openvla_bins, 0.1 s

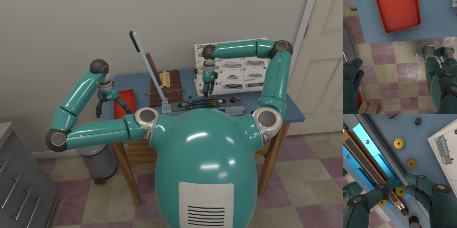R 194 -112 1199, 6 75 66, 45 -61 65, 16, tips 0 -17 145, 12 17 147, -12 16 147. L -260 -2 1021, 8 75 66, 99 0 -11, 126, tips 0 75 145, 12 -74 147, -12 -74 147. Base. Camera 826, -8 -75 -66

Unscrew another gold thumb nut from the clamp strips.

134 129 125 129 159 155 35 128 128 128 128 128 128 128 128 128 128 128 128 128 128 128 255 128 128 128 128 128 128 128 128 128 128 128 128
